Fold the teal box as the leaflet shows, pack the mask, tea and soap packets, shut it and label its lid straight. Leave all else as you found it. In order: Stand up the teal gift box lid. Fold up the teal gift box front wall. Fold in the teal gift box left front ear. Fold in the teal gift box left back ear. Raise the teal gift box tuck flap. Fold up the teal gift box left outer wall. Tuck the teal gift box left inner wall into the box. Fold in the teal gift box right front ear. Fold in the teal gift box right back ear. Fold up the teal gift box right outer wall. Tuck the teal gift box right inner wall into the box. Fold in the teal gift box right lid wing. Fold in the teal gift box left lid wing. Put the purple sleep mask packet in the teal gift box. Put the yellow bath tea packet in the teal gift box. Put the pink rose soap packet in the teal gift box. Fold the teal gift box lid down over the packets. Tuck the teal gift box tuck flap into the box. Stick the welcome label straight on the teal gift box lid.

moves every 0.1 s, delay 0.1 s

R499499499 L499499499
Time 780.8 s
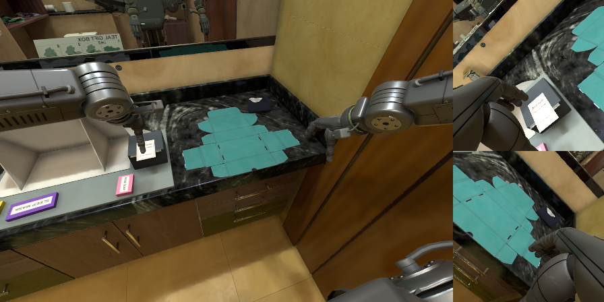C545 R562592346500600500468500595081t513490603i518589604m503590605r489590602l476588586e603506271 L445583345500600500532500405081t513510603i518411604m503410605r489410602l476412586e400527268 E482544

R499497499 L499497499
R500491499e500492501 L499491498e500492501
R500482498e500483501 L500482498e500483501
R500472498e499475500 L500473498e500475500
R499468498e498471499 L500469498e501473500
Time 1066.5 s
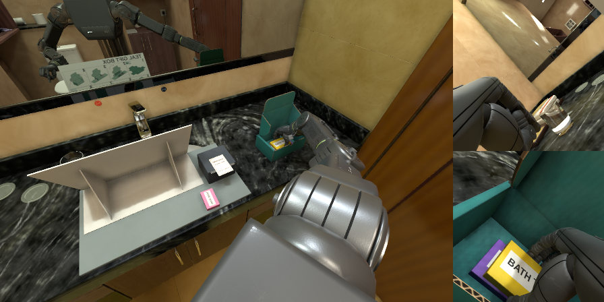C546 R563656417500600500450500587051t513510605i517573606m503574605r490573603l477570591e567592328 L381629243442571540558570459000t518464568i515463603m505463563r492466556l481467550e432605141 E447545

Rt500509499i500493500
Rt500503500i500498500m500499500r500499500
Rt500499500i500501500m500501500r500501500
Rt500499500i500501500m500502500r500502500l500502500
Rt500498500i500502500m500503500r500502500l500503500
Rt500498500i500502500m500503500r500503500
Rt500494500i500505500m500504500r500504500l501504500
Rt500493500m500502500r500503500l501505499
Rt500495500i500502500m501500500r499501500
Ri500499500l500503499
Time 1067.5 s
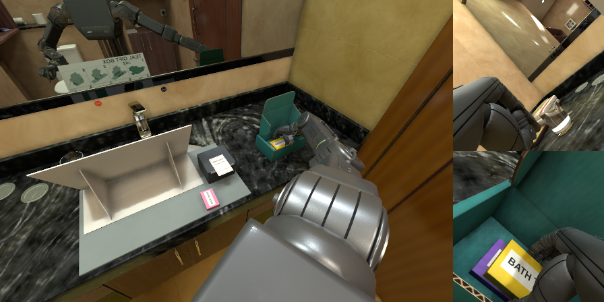C546 R563656417500600500450500587063t513504605i517579606m503579605r490578603l477576591e567592327 L381629243442571540558570459000t518464568i515463603m505463563r492466556l481467550e432605141 E447545

Rm500499500
hold
hold
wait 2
R499499498
hold
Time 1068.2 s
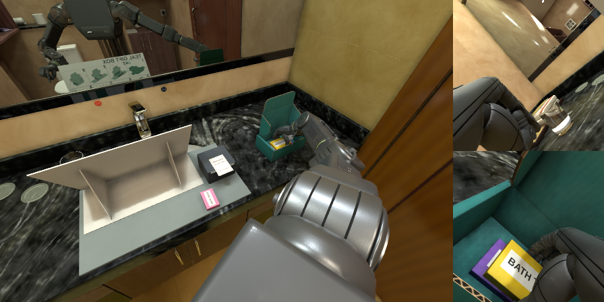C546 R563656417500600500450500587064t513501605i517578606m503578605r489578603l477579590e567592327 L381629243442571540558570459000t518464568i515463603m505463563r492466556l481467550e432605141 E447545

R500499498
hold
hold
R501486497
R501472496
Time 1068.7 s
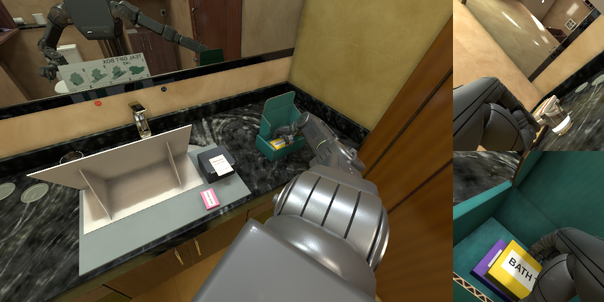C546 R563656416500600500450500587064t513501605i517578606m503578605r489578603l477579590e567592327 L381629243442571540558570459000t518464568i515463603m505463563r492466556l481467550e432605141 E447545

R502456495
R503449492e530478487
R506451483
R508459472
R506471459501500501500
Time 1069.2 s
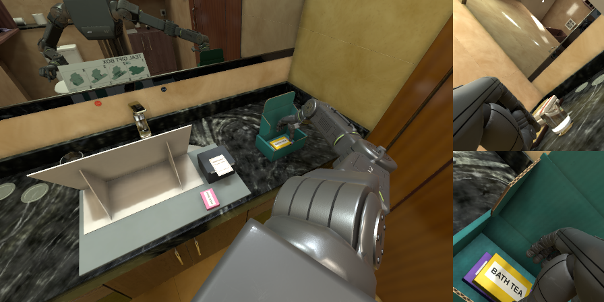C546 R564639413500600500450500587064t513501605i517578606m503578605r489578603l477579590e578586322 L381629243442571540558570459000t518464568i515463603m505463563r492466556l481467550e432605141 E447545

R499480451502500502500
R482487448504500503500
R465491449505499503500
R453493451505496504500
R447494454505491504500
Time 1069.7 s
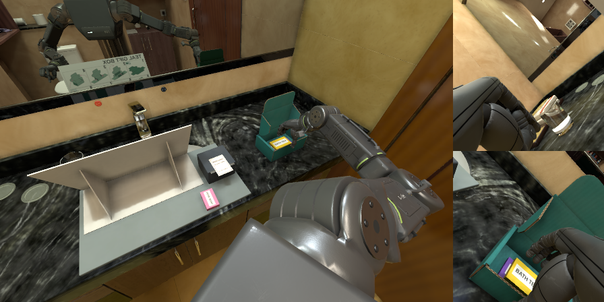C546 R558632394498600505450495586064t513501605i517578606m503578605r489578603l477579590e590589303 L381629243442571540558570459000t518464568i515463603m505463563r492466556l481467550e432605141 E447545

R447494457504484505500e500515475
R448495460503478505500e495517482
R449495462502472505500e495513491
R449495464502469504500
R449495465502467503500
